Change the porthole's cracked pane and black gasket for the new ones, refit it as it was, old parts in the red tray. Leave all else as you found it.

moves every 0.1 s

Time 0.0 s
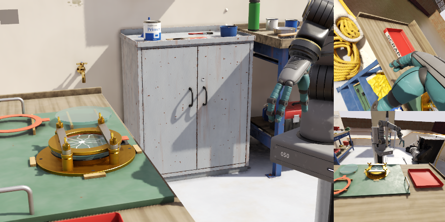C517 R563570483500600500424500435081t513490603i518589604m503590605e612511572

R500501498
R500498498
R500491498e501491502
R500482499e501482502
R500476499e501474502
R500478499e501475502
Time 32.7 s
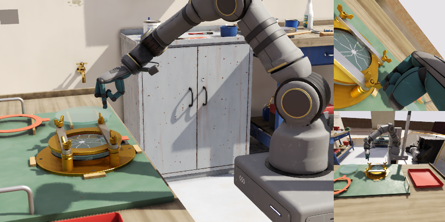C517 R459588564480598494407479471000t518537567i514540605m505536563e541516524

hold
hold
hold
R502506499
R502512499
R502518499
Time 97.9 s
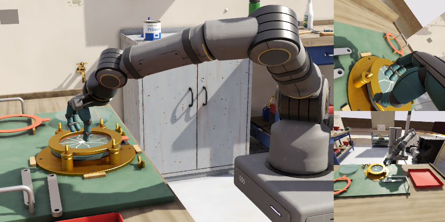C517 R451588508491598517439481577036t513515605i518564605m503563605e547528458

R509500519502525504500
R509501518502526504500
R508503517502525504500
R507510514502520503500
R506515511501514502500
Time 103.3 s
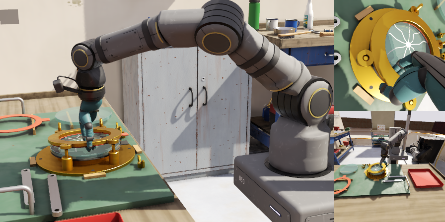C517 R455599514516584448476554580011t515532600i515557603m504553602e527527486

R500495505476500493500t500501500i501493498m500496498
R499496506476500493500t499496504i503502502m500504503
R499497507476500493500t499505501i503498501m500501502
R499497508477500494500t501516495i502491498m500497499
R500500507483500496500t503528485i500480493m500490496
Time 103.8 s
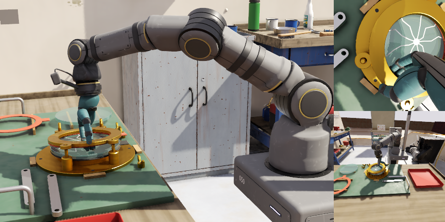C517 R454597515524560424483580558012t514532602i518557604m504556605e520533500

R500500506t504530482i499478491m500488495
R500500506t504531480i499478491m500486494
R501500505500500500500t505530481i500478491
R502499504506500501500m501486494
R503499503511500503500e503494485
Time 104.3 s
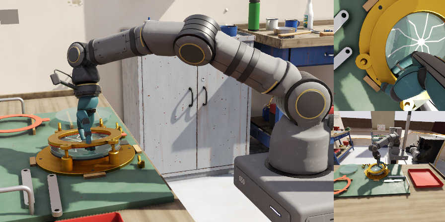C517 R454597515525553419484585550007t513535601i514555604m502555604e518536504

R503498502515501504500
R502497502516501505500
R502496502517501505500
R502496501517501505500t505528482i503475489
R502495501517501505500
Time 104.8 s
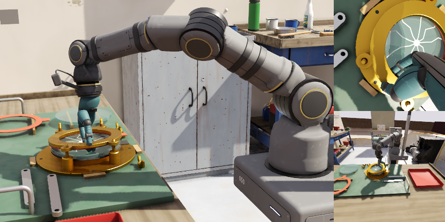C517 R454598515522567429480574564008t513536601i514558605m503556605e521531496

R501495501517500505500
R501495502514500504500t504526484i501473489m501484492
hold
R500496503
hold
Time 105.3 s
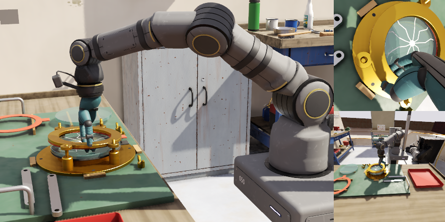C517 R455598515520575437478566572009t514537600i520559605m505557606e523529491

Rt503525486m499482491
Ri497471487m499482490
hold
hold
hold
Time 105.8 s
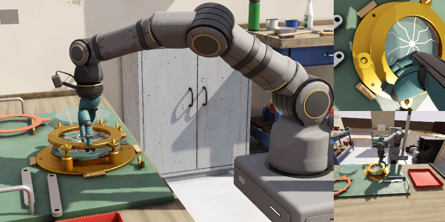C517 R454598515519576438478565572009t513536600i517559605m504557606e523529491

R501496503503500502500
R500496504500500501500t505525486i499472489
R500496505496500499500
R500497505493500498500i498471487
R499497506490500497500
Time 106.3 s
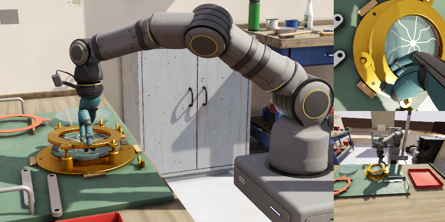C517 R455598515521571433479570568009t514535601i521558605m504556606e522530494

R499499506487500496500
R499499506484500496500t503521489i497480492m500487493
R499499506488500497500t501508497i499494499m500496499
R500498505t501500500i501503501m500501501
Rt500500499i501503501m500503501
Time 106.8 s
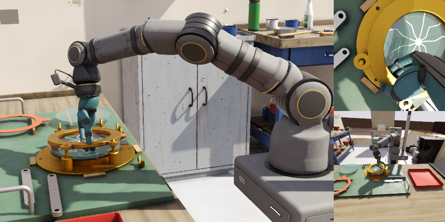C517 R454598516524556421484583553010t514534602i520557605m504557606e518535503

Rt500499500i501502500m500503500
Rt500498500i500501500m500502499
R501499501501500500500i500500499
Rt500498500
R501499500502500500500
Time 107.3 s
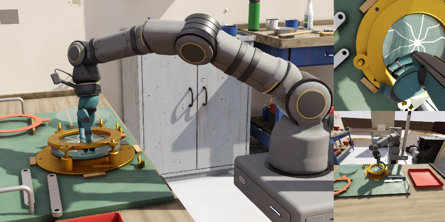C517 R454597516524556421484583553016t514533601i521562605m504560606e518535503

R502499498506500502500
R503498495512500504500t500498500i501499500m500502499
R504498493518500506500
R504498492522500507500t500499500
R504498492524500507500e517486462
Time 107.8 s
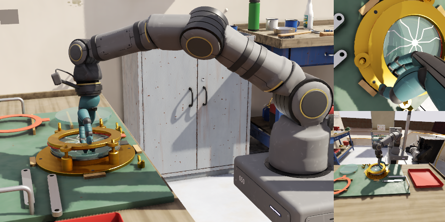C517 R454598515521568430480573565021t514530601i522565605m504563606e522531496

R504499493524500508500i499496499e517489462
R503500494524500508500i499495499
R503500495525500508500t499494502i496496499m500497498
R502501497525500508500t500507499i496488498m500493498
R502501498525500508500t501515495i497483497m500490497
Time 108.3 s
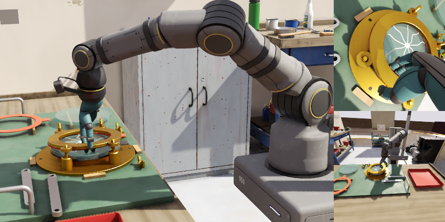C517 R455599514513589456474546585021t514529602i519563605m504562605e529527481

R501502500525500508500t503526487i498477493m500488496
R501502500525500508500t504528483i499476491m500488495
R501501501522500507500m500490496
R501500501518499506500t504529483i499480493m500491498
R501499501514499504500t503526484i498483494m500495499
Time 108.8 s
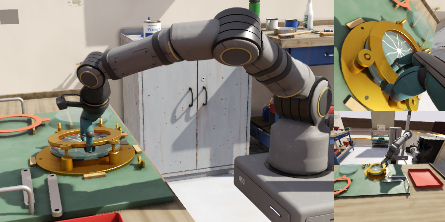C517 R455601515504599486472515595001t515537600i519552602m504550601e534530469

R501498501512499504500t501521489i498486496m500499501
R501497501509500503500t500514493i498491498m500503502
Rt499507498i498495500m500505503
Rt498502500i499498500m500505502
Rt498499501i500500501m500503501
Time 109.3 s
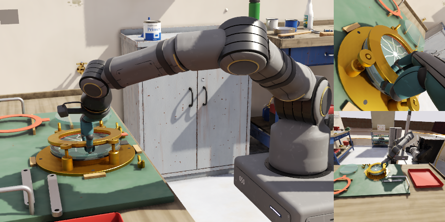C517 R454601515501600497471503596005t514536602i518554604m504553604e535533464

Rt499498501i500501501m500502500
Rt499498501i500503501m500502500
Rt499499500i500501500m500501500
R501499501t500502499i500499499
R500498502m500499500
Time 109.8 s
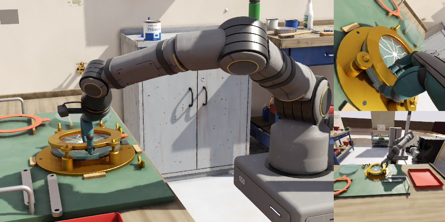C517 R454602516501600497471503596014t513530604i518557605m504556605e535533464

R500498503t500502499i500499500m500500499
R500498504t500501499i500501500m500501500
R500498504
R500498504t500502499i500502500m500502500
R500498504t501504498i500501500m500501500
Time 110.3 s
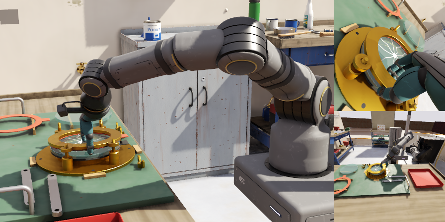C517 R454602517501600497471503596018t513526604i518557605m504556605e535533464

R500498505i500498500m500499500
Rt501507498i500497500m500499500
R501498503t501509497
Rt501511497
Rt501513497
Rt501514496
Rt501515496
Rt501516495
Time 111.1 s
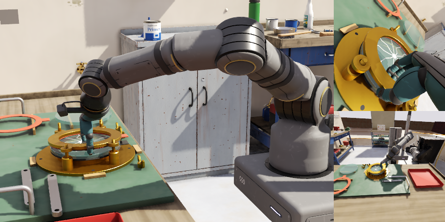C517 R454602517501600497471503596019t513524604i518555605m504556605e534533465

Rt501516495
Rt501517494
R501497503t501518494
R501496504t501516494i500502500m500502500
R500496505t501510496i500504500m500503500
R500495506t500508497
Rt500507498m500502501
Rt500507498
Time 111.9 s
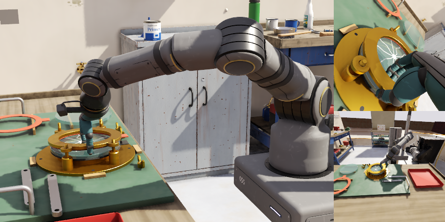C517 R453602518501600498471503596025t513521604i518559605m504559605e534533465

Rt500508498i500501500
Rt500508498
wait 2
R502498501t500508499
R502497500
hold
R502497500
R502497500t500507499
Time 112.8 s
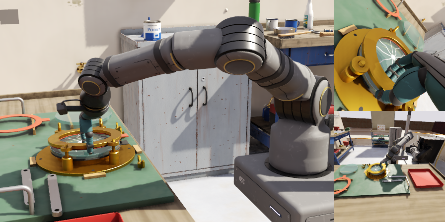C517 R453601518501600498471503596027t513520605i518560605m504560606e534533465

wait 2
R502498500t499506498
R502498499t499505498
hold
R502498499t499504499
R502498499
Rt499503499
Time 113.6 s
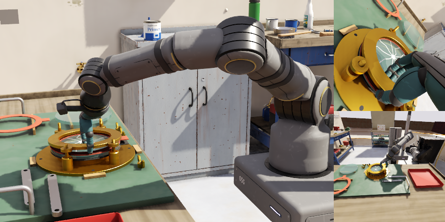C517 R453601517501600497471503596027t513520604i518560605m504560606e534533465

hold
hold
Rt500501500
hold
R502500499t501496501i500503501m500503500
R503500498504499501500t501494501m500504500
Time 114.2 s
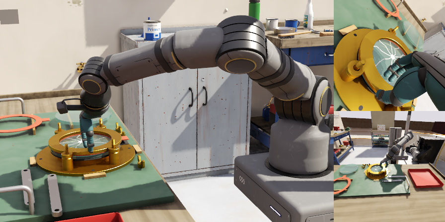C517 R454600518501600497471503596029t512520604i518561605m504561606e534533465

R504500496508499503500t501494501i500503500
R504501495512499504500
R504503494514499505500t500498500
R503506496514500504500
R502507497513500504500
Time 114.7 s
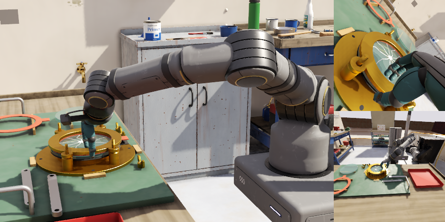C517 R454602517496599513470486594036t513515604i518563605m504564606e538538458

R502506498509500503500
hold
hold
R501500499
hold
Rt500503500i500498500m500496500
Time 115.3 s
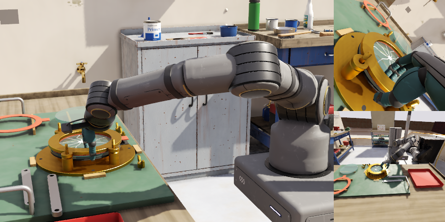C517 R454603517494598519470480593036t513515604i518563605m504564606e539542455

Rt500505500i500495500m500494500
Rt500505500
Rt500505500i500496500m500494500
Rt500504500i500496500m500494499
Rt500504500i500496500m500499499
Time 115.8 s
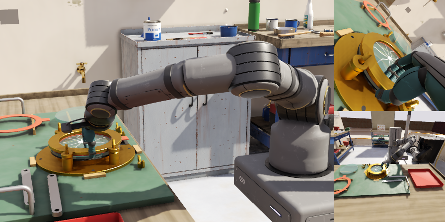C517 R454603517494598520470480593024t513521605i518558605m504558606e539542455

Rt499500500i499500500m500498499
Rt500507498i500496499m500496499
Rt501515495i500491497m500493498
Rt502520493i500488496m500491497
Rt502518494
R501497500499500500500t502518494i499489497
R501495500498500500500m500492498
R501492500497500499500
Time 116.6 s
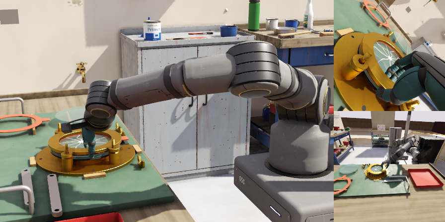C517 R454603517494598519470480593020t513524604i517556605m503557605e538542455

R501490500496500499500
R502489500496500499500
R502489500496500499500
R501490500497500499500
hold
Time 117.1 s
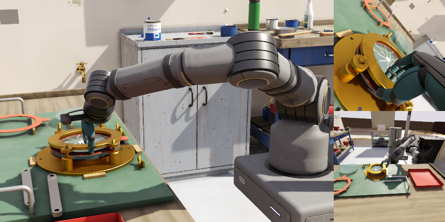C517 R454600517496599514470485594020t513524604i517556605m503557605e538538457

hold
R502497499
hold
hold
R501499501492500498500t502523491i500485495m500491497
R501501502485500495500t503528488i500482493m500489496
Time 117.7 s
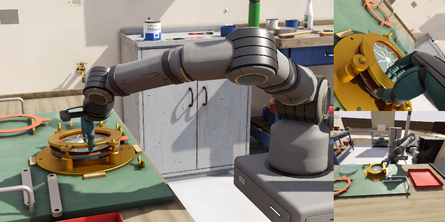C517 R454599517497599510470490595019t513524604i518556605m503557605e538537458

R501501503481500494500t504536481i499476489m501485494
R501500502481500494500t505538479i499476489
R501499500484500495500t505540478i497476490m501485495
R500496500488500497500t505533481i496479491
R500495502491500498500t505529483
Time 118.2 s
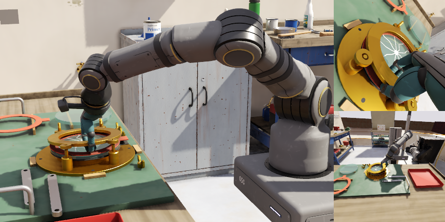C517 R455601516505599488470513595002t512533601i518549603m504545602e534530468

R500496501493500499500t504523488i498486494m500496498
R501496501492500498500t501509496i500495498m500499499
R501496500491500497500t500501499i501500500m500501500
R501495499489500497500t501500499i501501500m500502500
R502495498488500496500t501504499i500498499m500499500
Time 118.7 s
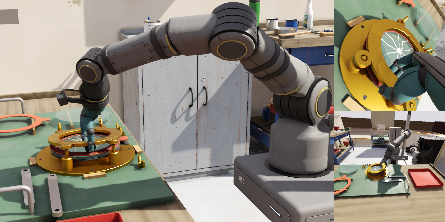C517 R455601516508597476471525592008t512529602i519551603m504547602e532528473

R502494496484500495500t501504499i500498499m500499500
R502494496480500494500t500501499i500501499m500502500
R502493497478500493500t500498499i500502500m500505500
R501494498477500493500t500500499i500499499m500502499
R501495500476500493500t500499499i500498499m500501499
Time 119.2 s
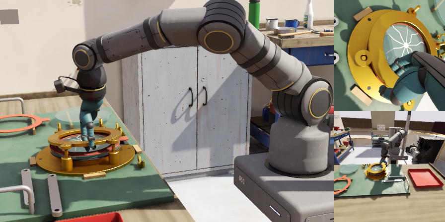C517 R455599514516586451475552582013t512529601i519556604m504552602e528526484

R500496502476499493500t500501500i500495499m500498499
R500497504476499493500i500494499m500497499
R499497505476499493500t500495503i498503501m499505502
R499498506476500493500t501503501i498499501m499502502
R499498507477500493500t502513496i498493498m499498500
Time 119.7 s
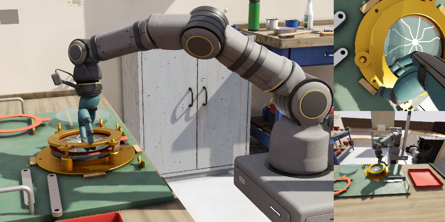C517 R455598515524563426481578560016t513529603i518559605m504557605e521531498

R500500507483500495500t504527487i499481494m500490496
R500500506t505530482i499477490m500487494
Rt504523486i499479491
Rt504525485i499477491m501486494
R502498503505501502500t504525484i501477490m501485494
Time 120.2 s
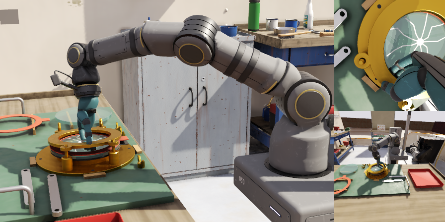C517 R454598516526552419484585549003t514537600i518553604m504553604e518536505

R502497502510501503500t505526484
R502496500514500505500t504526483e506489478
R502496500516500505500
R503496499517500506500
R503496500517500505500
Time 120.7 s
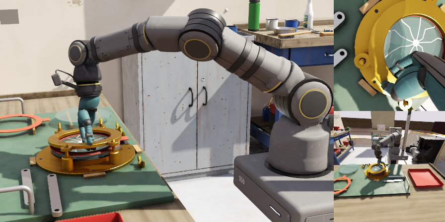C517 R454598516523566428480576562003t513538600i516555604m503553605e520532498

R502496500517500505500
R502496500516500505500t504524485
hold
hold
hold
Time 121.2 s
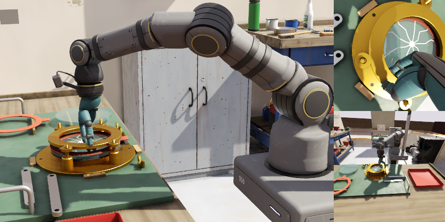C517 R455598515521575437477566571004t513538600i516556604m503554606e523529492

R501496502505501502500
hold
Rt504523486i501474489m501484492
hold
R501495502
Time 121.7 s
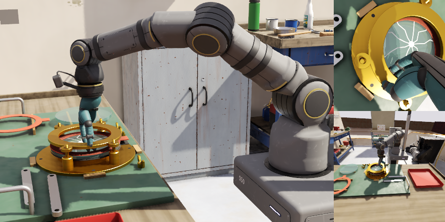C517 R455598515520576438477565572004t513538600i517556604m502554606e524529491

R501491501503500501500
R502486500
R502482500
R501479501502500501500
R501474502498500499500t503523487i500473488m502484491
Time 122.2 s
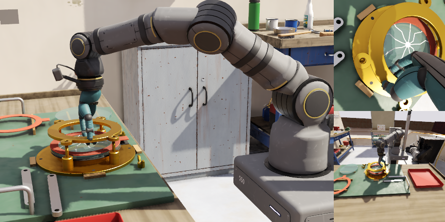C517 R455594515520575437477566572004t513538600i517556605m502554606e524528492

R500466504492500498500
R499461505486500496500
R499457505482500495500
R501454501481499494500
R503453498481499494500
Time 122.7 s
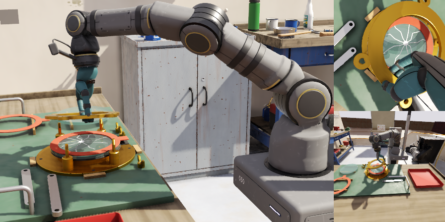C517 R454580516524560423482580557004t513539600i517556605m504554606e522530503

R504455495482500494500
R504461495485500495500t503522488m500483491
R504473496491500497500
R504484498
hold
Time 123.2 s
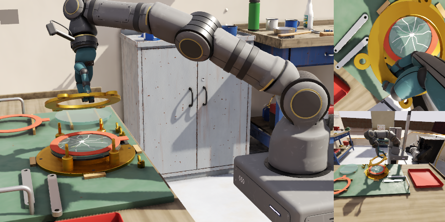C517 R455566514528541413488591539004t512539600i516556604m503554606e519535513

hold
hold
R502498500502500501500
R503498498502499501500
R510499488502497501500
R520500476502494501500
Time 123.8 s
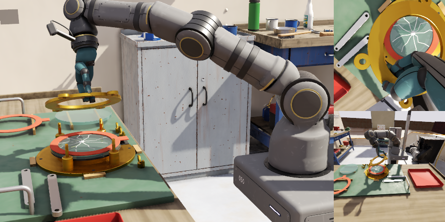C517 R456566513529540413488592538004t512539600i516556604m503554606e520534513

R530500463502491501500t504521488i500472487m501482490
R536501456502489501500
R539503453503488501500e531466460
R540504452503488501500
R540504452503488501500
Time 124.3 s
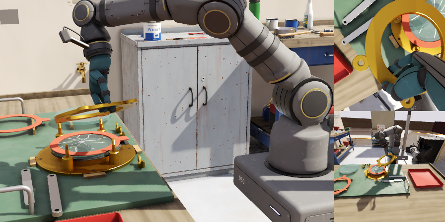C517 R470568495541540418482592536004t512539600i518556604m499553605e530520497

R540503452502488501500i498474488
R540502452502487501500
R539503452502487501500
R538508453502487502500
R535515457502489502500
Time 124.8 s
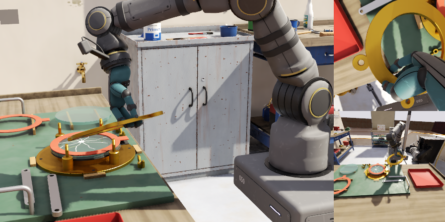C517 R485571477555540426476592532003t512539600i519556604m499553605e543511491

R529526465502492502500t503520489
R521535475
R514540485
R509538491
R506531495i498473487m505482489
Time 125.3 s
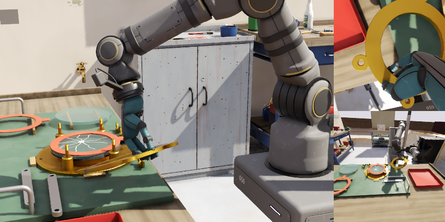C517 R492585468559540429475592531004t512538600i519556604m499553605e547510488

R504524497
R502518498
R503518498t502515492i499480492m505485492
R504517496502500501500t500505498i500493498m502496498
R507517494501499502500t500499500i501500500m499501500
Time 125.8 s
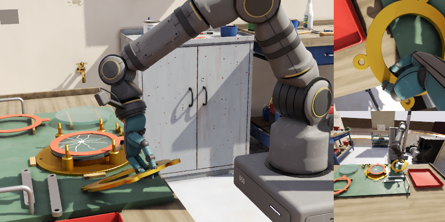C517 R493594467559540430475592531005t513538600i517557605m501555605e544512487

R508517492505499505500t500498500i501500500m498501500
R509517492509500508500t500497501i501500500m498500500e513496492
R509516491513500511500t500496501i500500499m499500499
R508516491514500512500t499491502i500502500m500503499
R507516492515500513500t500488503i500503500m501502499
